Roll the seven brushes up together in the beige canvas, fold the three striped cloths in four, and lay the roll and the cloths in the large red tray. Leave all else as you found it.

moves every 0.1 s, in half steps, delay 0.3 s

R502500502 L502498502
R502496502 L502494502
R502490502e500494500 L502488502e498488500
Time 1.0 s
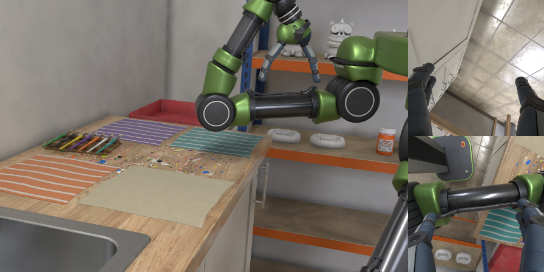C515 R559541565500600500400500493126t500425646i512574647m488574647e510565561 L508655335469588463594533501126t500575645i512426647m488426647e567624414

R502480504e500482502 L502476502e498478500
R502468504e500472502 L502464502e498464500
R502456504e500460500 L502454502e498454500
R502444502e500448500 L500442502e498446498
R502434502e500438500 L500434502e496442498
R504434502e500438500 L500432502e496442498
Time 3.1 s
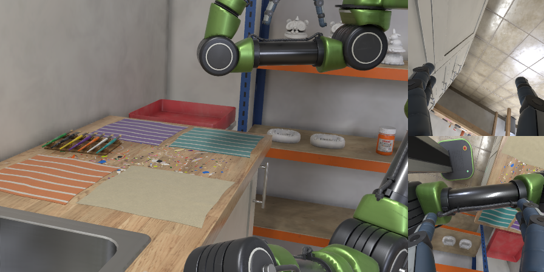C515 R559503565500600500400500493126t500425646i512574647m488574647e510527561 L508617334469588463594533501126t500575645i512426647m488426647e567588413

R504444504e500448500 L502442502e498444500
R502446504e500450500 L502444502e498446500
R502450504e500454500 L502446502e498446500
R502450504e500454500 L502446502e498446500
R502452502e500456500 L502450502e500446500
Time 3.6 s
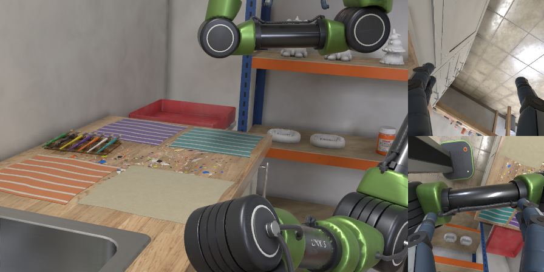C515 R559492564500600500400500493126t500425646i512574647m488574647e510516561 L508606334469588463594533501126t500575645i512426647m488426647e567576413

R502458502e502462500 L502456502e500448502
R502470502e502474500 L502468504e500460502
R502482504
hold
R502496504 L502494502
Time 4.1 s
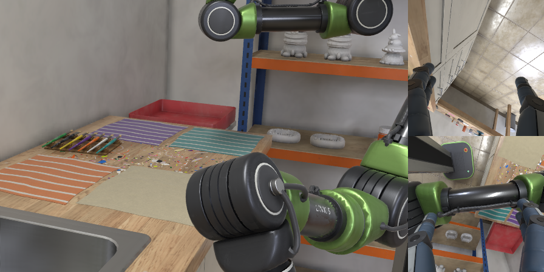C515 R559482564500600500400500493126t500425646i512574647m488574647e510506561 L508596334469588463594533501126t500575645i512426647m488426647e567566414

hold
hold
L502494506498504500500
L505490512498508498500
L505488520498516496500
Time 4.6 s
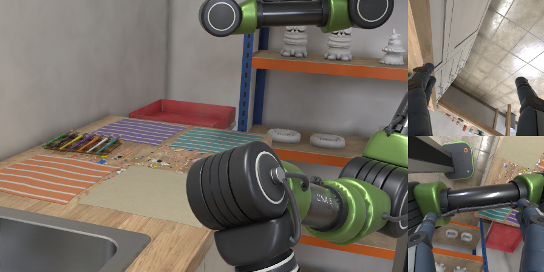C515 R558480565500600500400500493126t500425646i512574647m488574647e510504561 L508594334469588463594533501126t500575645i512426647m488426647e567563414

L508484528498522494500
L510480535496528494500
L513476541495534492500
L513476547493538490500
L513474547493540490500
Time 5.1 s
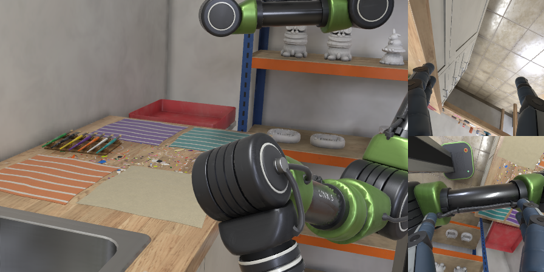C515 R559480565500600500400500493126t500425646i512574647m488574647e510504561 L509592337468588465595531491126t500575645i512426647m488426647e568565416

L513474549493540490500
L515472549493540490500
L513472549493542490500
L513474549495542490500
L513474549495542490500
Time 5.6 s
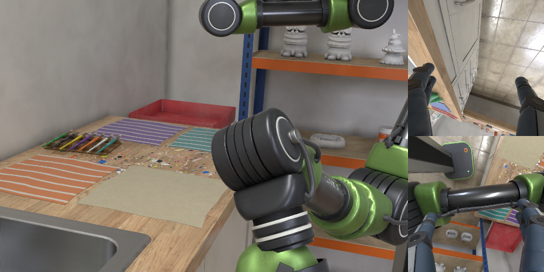C515 R559480565500600500400500493126t500425646i512574647m488574647e510504561 L511587347465589471590524465126t500575645i512426647m488426647e572570422

L515474549493540490500
L513474549493540490500
L513474549493542490500
L513474549493542490500
L513474549493542490500
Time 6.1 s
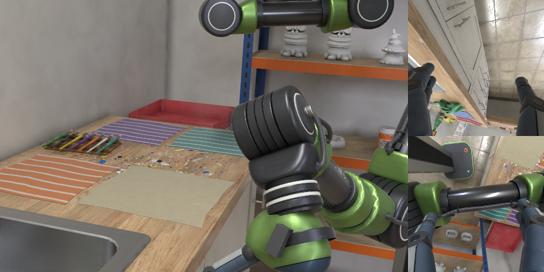C515 R559480565500600500400500493126t500425646i512574647m488574647e510504561 L514582357463590478577516439126t500575645i512426647m488426647e576574427

L513472549493540490500
L513474549495540490500
L513474549495542490500
L513474549495542490500
L513474549493542490500
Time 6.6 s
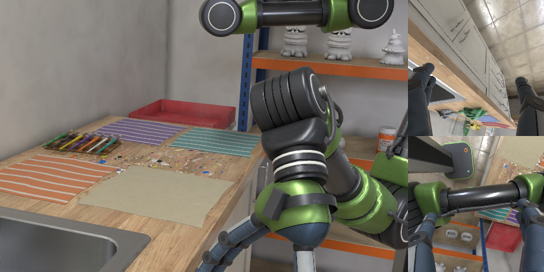C515 R559480565500600500400500493126t500425646i512574647m488574647e510504561 L516577367464592484557508418126t500575645i512426647m488426647e579577432

L513472549493542490500
L513474549493542490500
L513474549495540490500
L513474549495540490500
L513474547495540490500
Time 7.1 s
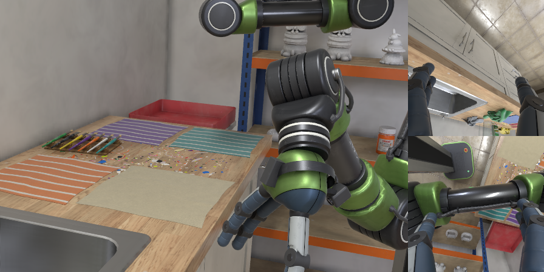C515 R559480565500600500400500493126t500425646i512574647m488574647e510504561 L518572377467594491530501405126t500575645i512426647m488426647e581579436

L511476545493540490500
L511478543495536490500
L511480537495532492500
L510482529498526494500
L507488522498518496500
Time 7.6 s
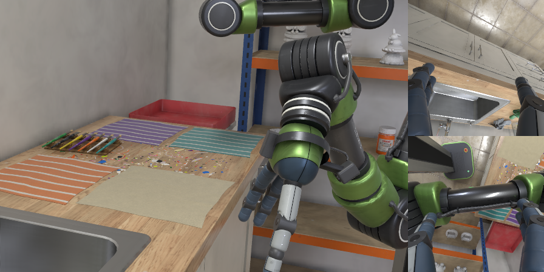C515 R559480565500600500400500493126t500425646i512574647m488574647e510504561 L521567387472596496502496400126t500575645i512426647m488426647e582580438

L505492516498512498500
hold
hold
hold
L502498502
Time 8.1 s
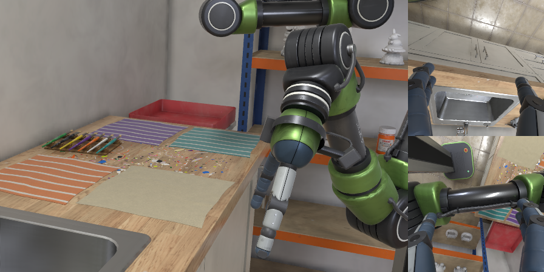C515 R559480565500600500400500493126t500425646i512574647m488574647e510504561 L522565392475597498486494401126t500575645i512426647m488426647e582580439

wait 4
L504496502
hold
hold
hold
B500500499
L502498502 B504500491
B511500477
B519500461
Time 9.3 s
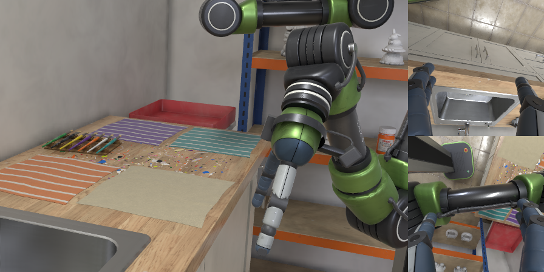C515 R559480565500600500400500493126t500425646i512574647m488574647e510504561 L522565392475597498486494401126t500575645i512426647m488426647e582580439

B525500447
B530499438
B532499434
B531499434
L508496501500500500500 B528499438
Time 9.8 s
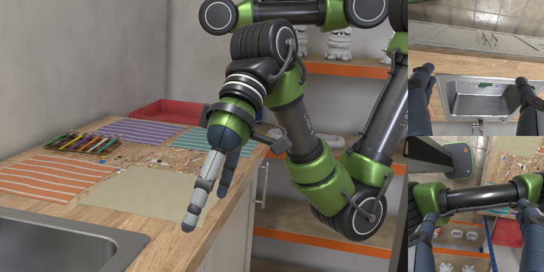C515 R557480573500600500400500506126t500425646i512574647m488574647e509504573 L498565407475597501472494404126t500575645i512426647m488426647e567580444

B524499448
B518500461
B510500477
hold
hold
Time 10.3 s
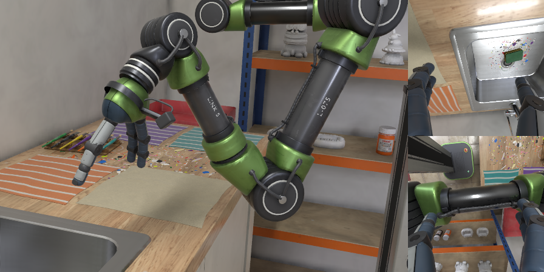C515 R556480588500600500404500528126t500425646i512574647m488574647e510504600 L461565440476597506452494413126t500575645i512426647m488426647e536580461

hold
hold
hold
hold
hold
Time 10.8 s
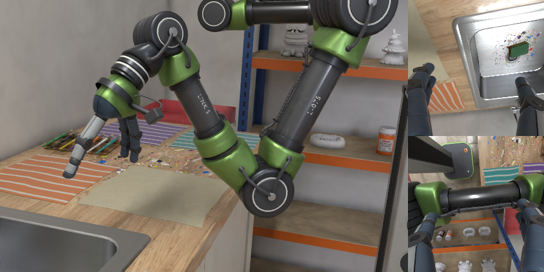C515 R557480589500600500405500531126t500425646i512574647m488574647e511504604 L459564443476597507449494414126t500575645i512426647m488426647e531580464

hold
hold
hold
hold
hold
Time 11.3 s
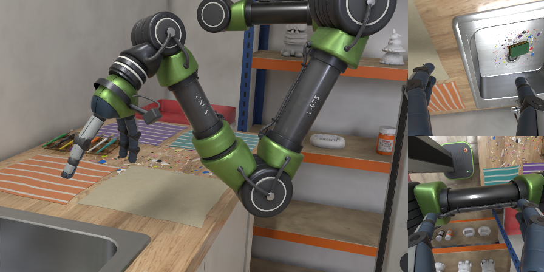C515 R557480589500600500405500531126t500425646i512574647m488574647e511504604 L458565443476597507449494414126t500575645i512426647m488426647e531580464

hold
R504498504500498498500
R505498508501494492500
R503496516505488486500
R502494524507482478500
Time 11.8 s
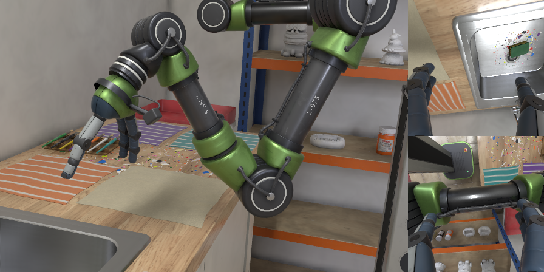C515 R557480589500600500405500531126t500425646i512574647m488574647e511504604 L458565443476597507449494414126t500575645i512426647m488426647e531580464

R498490534508476469500
R491486545510468463500
R482486555513460455500
R468484566515452451500
R449484576516444445500
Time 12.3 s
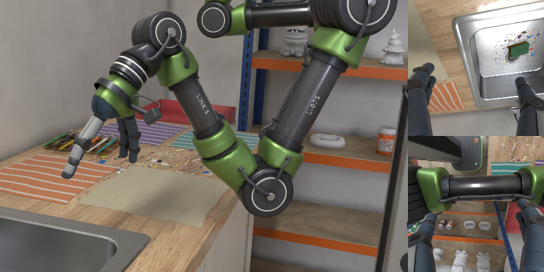C515 R557479593512599503403511522126t500425646i512574647m488574647e510508602 L458565443476597507449494414126t500575645i512426647m488426647e531580464

R423488581518436443500
R395496585518428441500
R363510583516420439500
R333530577514412439500
R306558565508404441500
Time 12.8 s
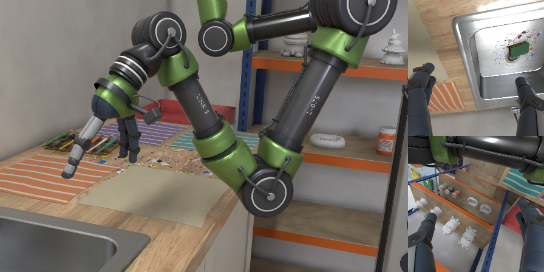C515 R550476607542588522411544492126t500425646i512574647m488574647e511520594 L458565443476597507449494414126t500575645i512426647m488426647e531580464

R285592547502398446500
R277624525495396448500
R280654501485396453500
R296674478477400459500
R319682458468402464500
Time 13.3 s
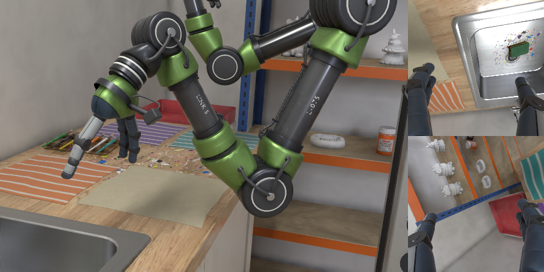C515 R511485624548562561462578450126t500425646i512574647m488574647e517537581 L458565443476597507449494414126t500575645i512426647m488426647e531580464

R346676442462406468500
R371660430458412475500
R395638423456416479500
R414614418457420485500
R428592411459422487500
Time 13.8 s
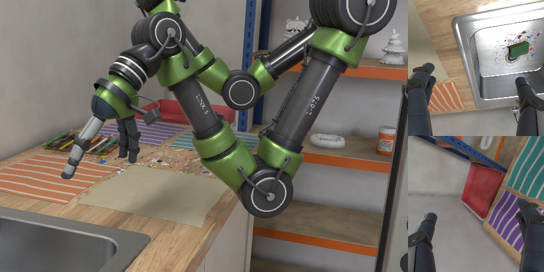C515 R473516620522564574521571433126t500425646i512574647m488574647e527553571 L458565443476597507449494414126t500575645i512426647m488426647e531580464

R440572408461424491500
R450556405464428494500
R459544402466432496500
R470534404470436500500
R478526405472440502500
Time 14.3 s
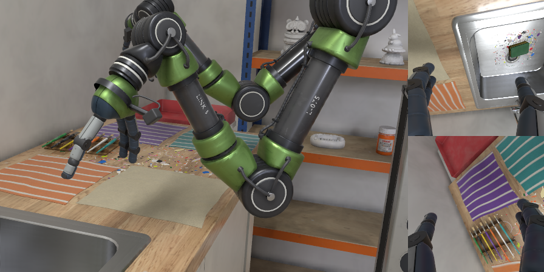C515 R452542600492583555570544443126t500425646i512574647m488574647e533559568 L458565443476597507449494414126t500575645i512426647m488426647e531580464

R484520411476444502500
R489512419478450503500
R495508426480456503500
R498504438484464503500
R501502448486470503500
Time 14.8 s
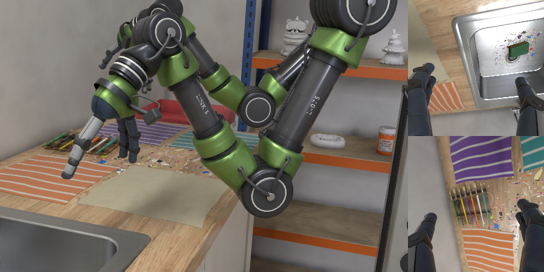C515 R446549580475592530589534471126t500425646i512574647m488574647e537563567 L458565443476597507449494414126t500575645i512426647m488426647e531580464

R503500460490478503500
R504498474492484503500
R503498486
hold
hold
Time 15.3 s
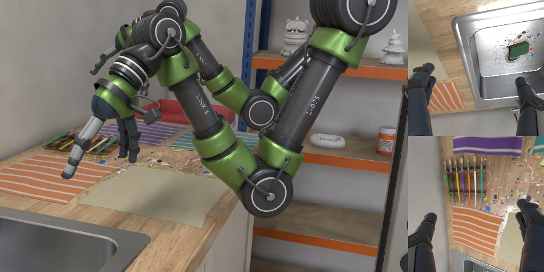C515 R445550568468594515593534488126t500425646i512574647m488574647e539565567 L458565443476597507449494414126t500575645i512426647m488426647e531580464

hold
hold
hold
R504498502
R506496502
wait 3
R502510504t500504500i500496500m500496500
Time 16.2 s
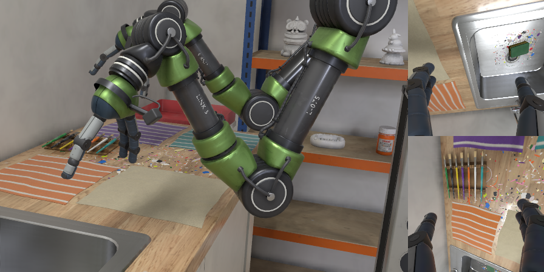C515 R445550566467594512594534491126t500425646i512574647m488574647e540565567 L458565443476597507449494414126t500575645i512426647m488426647e531580464

R501520508500502500500t500512500i500488500m500488500
R499528510
R497530512500504502500t500511499i500489499m500489499
R497532512t500511499i500490499m500490499
R497532510498504502500t500511500i500489500m500489500
R497532510t500512500i500488500m500488500
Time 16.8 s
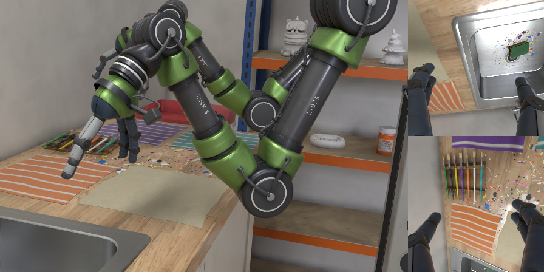C515 R445553567467594512594534490112t500435646i512564647m488564647e541566568 L458565443476597507449494414126t500575645i512426647m488426647e531580464

R497530510500502502500t500513500i500487500m500487500
R497530510500502502500t500512500i500488500m500488500
R497532510500504502500t500512500i500488500m500488500
R497532510t500512500i500488500m500488500
R497532510500504502500t500512500i500488500m500488500
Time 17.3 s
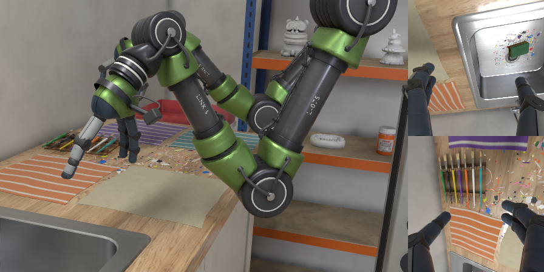C515 R443559569467593512593535488079t500451645i512547647m488547647e544569569 L458565443476597507449494414126t500575645i512426647m488426647e531580464

R497530510t500512500i500488500m500488500
R497532510498502504500t500512500i500488500m500488500
R497532510t500505500i500496500m500496500
R497532512498502502500t500504499i500497499m500497499
R497530512500504502500t500503500i500497500m500497500
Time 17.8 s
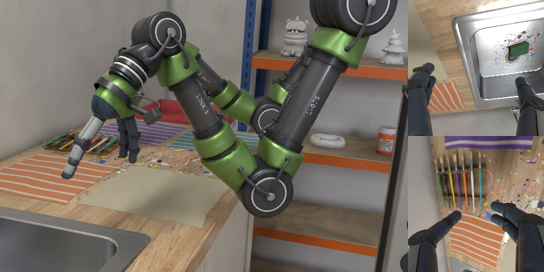C515 R442565571466593513592536486047t500468646i512532647m488532647e547571570 L458565443476597507449494414126t500575645i512426647m488426647e531580464

R497530510t500504500i500495500m500495500
R497532510500504502500
R497532510i500499500m500499500
R497530512500504502500t500507498i500495499m500495499
R497530510t500502500i500499500m500499500
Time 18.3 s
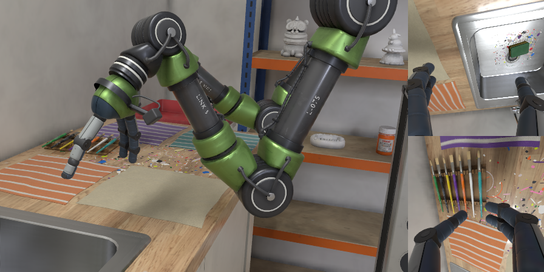C515 R441572573465593513592537484029t500477645i512523646m488523646e550573571 L458565443476597507449494414126t500575645i512426647m488426647e531580464

R499526510500502502500t500506498i500495499m500495499
R499522508t500497501i500501501m500501501
hold
hold
Ri500501500m500501500
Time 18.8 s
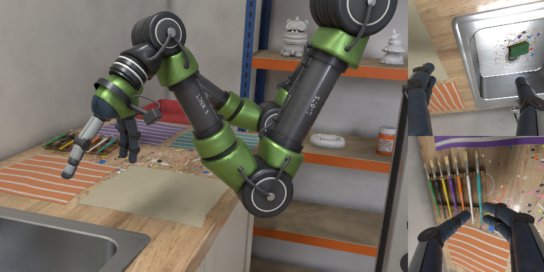C515 R440580575464592514591538482018t500483645i512518646m488518646e552574572 L458565443476597507449494414126t500575645i512426647m488426647e531580464

hold
hold
R501504510498500500500t500502500i500498500m500498500
R497510520t500506498i500495498m500495498
R496520532496500502500t500502499i500498499m500498499
R494528536496498502500t500506498i500495499m500495499
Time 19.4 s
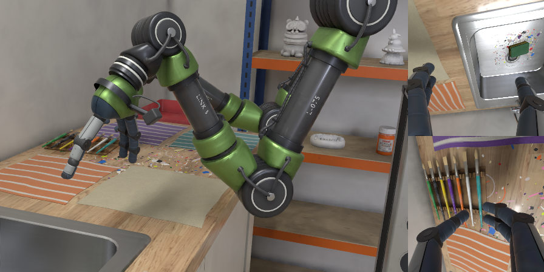C515 R439581575464592514591538482022t500480645i512519647m488519647e553575572 L458565443476597507449494414126t500575645i512426647m488426647e531580464

R496538532496498502500t500498501i500501501m500501501
R497544520
R501540512498500502500
R502530506
R502516502
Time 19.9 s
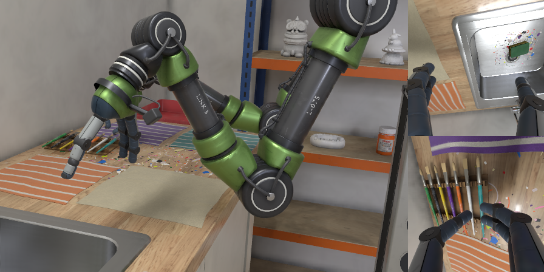C515 R438587581463592512590538482014t500484644i512515646m488515646e554575574 L458565443476597507449494414126t500575645i512426647m488426647e531580464

hold
hold
hold
hold
R504508502
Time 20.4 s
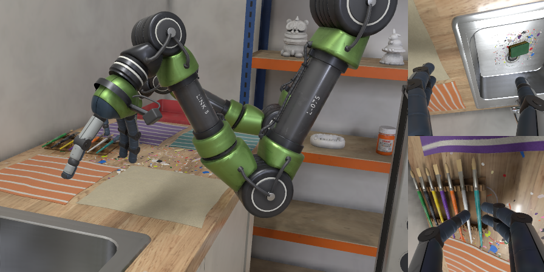C515 R438592582463592511590539481017t500482645i512517646m488517646e556576575 L458565443476597507449494414126t500575645i512426647m488426647e531580464

R504516502
R502522502
R502518502
R502512502
hold
hold
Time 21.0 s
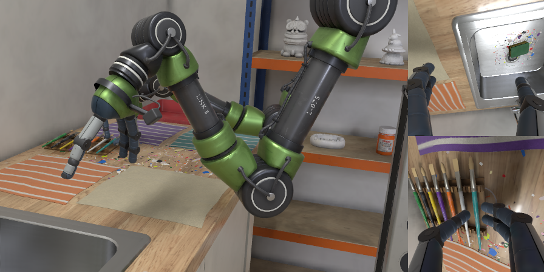C515 R438594582463592511590539481017t500482645i512517646m488517646e557577575 L458565443476597507449494414126t500575645i512426647m488426647e531580464

hold
Rt500503500i500496500m500496500
Rt500504500
Rt500504500i500495500m500495500
Rt500504500i500495500m500495500
Rt500504500i500495500m500495500
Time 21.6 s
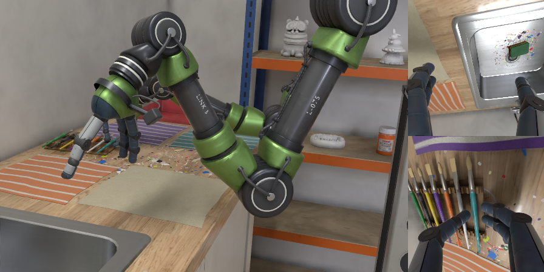C515 R438596582463592511590539481015t500483645i512515647m488515646e557577575 L458565443476597507449494414126t500575645i512426647m488426647e531580464

Rt500504500i500495500m500495500
Rt500504500i500495500m500495500
Rt500499500i500495500m500495500
Rt500503499i500498499m500498499
Rt500505497i500498498m500498498
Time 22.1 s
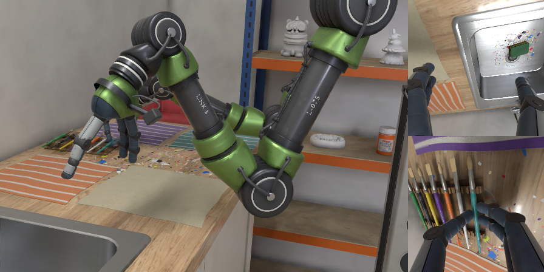C515 R438596582463592511590539481003t500489645i512509647m488509647e557577575 L458565443476597507449494414126t500575645i512426647m488426647e531580464

hold
Rt500506498i500498499m500498499
Ri500498500m500498500
hold
hold
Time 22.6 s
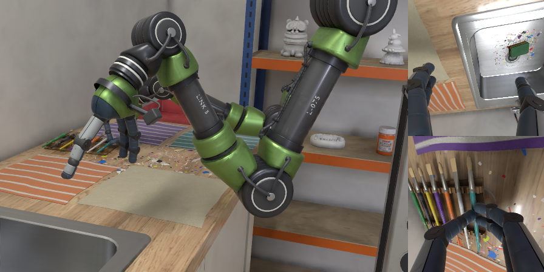C515 R438595582462592511590539481000t500492643i512505645m488505645e557577575 L458565443476597507449494414126t500575645i512426647m488426647e531580464

Ri500498499m500498499
hold
Rt500501500i500499500m500499500
Rt500496501i500505501m500505501
Rt500491501i500510501m500510501
Rt500490502i500511501m500511501
Rt500491502
Rt500494501
Rt500498500
